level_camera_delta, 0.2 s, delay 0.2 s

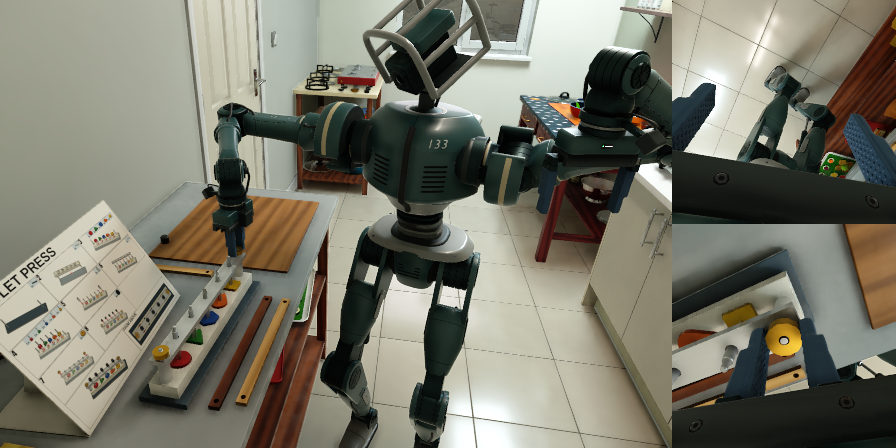R -237 615 1023, 0 100 0, 37 0 93, 27. L 401 316 687, 0 100 0, -100 0 -7, 110. Base. Camera 740, 1 47 88, 100 -3 0

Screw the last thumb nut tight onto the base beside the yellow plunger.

R501500501501580499510 L500500500 B500500500
